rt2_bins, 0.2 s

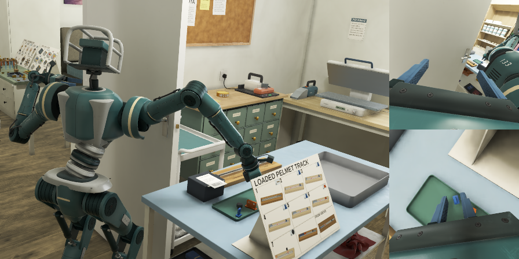R 90 -777 66, 18 -48 -86, -93 -36 0, 29. L 273 268 337, 36 -93 -7, -93 -36 3, 110. Base. Camera -1401 -961 796, 90 31 -31, 35 -93 8

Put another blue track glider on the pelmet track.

0 128 128 117 128 128 133 197 128 128 128 128 128 128 0 128 128 128
